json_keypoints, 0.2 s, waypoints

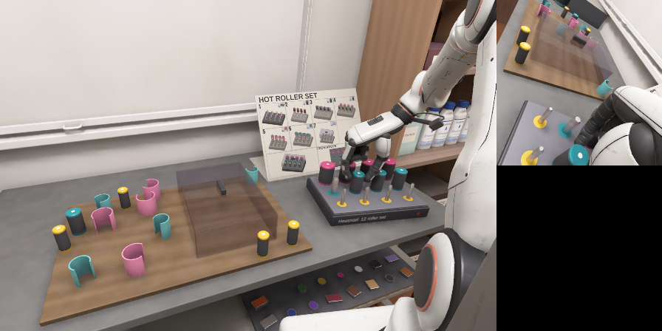R 596 -151 103, 1 1 -100, 26 97 1, 19, tips 22 40 177, 21 95 178, 9 64 89, -14 61 79, -31 60 72. Base. Camera -115 283 540, 87 -12 -47, -13 -99 2
{"arm": {"points": [595.4, -151.3, 223.2, 591.2, -169.4, 103.0, 601.4, -132.0, 103.3], "thumb": [21.5, 39.5, 176.5], "index": [21.3, 95.4, 177.9], "middle": [9.5, 63.8, 88.9], "ring": [-14.3, 60.6, 79.4], "little": [-31.2, 59.7, 72.3]}, "base": [0.0, 0.0, 0.000]}

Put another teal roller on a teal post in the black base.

{"arm": {"points": [595.3, -151.4, 223.3, 590.7, -170.7, 103.1, 601.6, -130.7, 103.4], "thumb": [21.5, 36.5, 176.5], "index": [21.4, 96.3, 177.9], "middle": [9.5, 62.8, 91.9], "ring": [-14.3, 59.6, 81.4], "little": [-31.2, 58.7, 74.3]}}
